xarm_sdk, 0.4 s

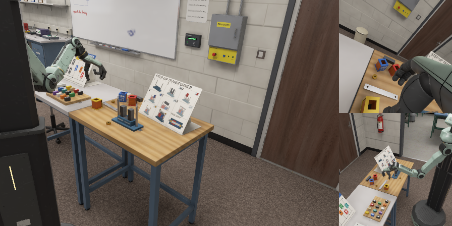R 558 -434 1106, 2 0 -100, 11 -99 1, 69, tips 19 12 149, 31 100 150, 8 100 150, -13 48 80. Base. Camera -1060 -180 1569, 81 -42 -40, -43 -90 7
arm.set_servo_cartesian([557.7, -434.3, 1105.9, 179.6, -1.1, 6.2])
arm.set_gripper_position(508)
arm.move_thumb(19.3, 12.1, 148.8)
arm.move_index(30.6, 100.1, 149.9)
arm.move_middle(8.0, 99.8, 149.8)
arm.move_ring(-13.3, 48.3, 80.0)
base.move(0.0, 0.0, 0.0)

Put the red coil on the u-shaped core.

arm.set_servo_cartesian([557.9, -435.8, 1105.8, 179.7, -1.1, 6.2])
arm.set_gripper_position(506)
arm.move_thumb(19.4, 12.5, 148.7)
arm.move_index(30.6, 100.0, 149.9)
arm.move_middle(8.0, 100.0, 149.9)
arm.move_ring(-13.4, 47.9, 80.3)
base.move(108.6, -10.1, -11.0)
